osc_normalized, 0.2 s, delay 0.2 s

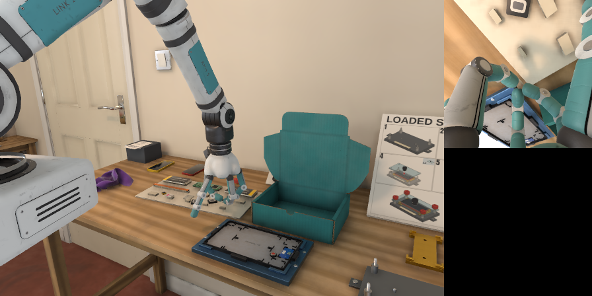R 577 -173 47, 4 -1 -100, -17 -99 1, 11, tips 0 -13 132, 105 -34 135, 8 11 133, -8 11 133, -105 -34 136. Base. Camera -210 -449 442, 91 32 -27, 32 -95 -4

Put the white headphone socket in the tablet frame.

[-0.158, -0.086, -0.025, 0.017, 0.036, -0.007, 0.91, 0.000, 0.000, 0.000, 0.000, 0.000, 0.000, 0.000, 0.000, 0.000, 0.000, 0.000, 0.000, 0.000, 0.000, 0.000, 0.000, 0.000, 0.000]
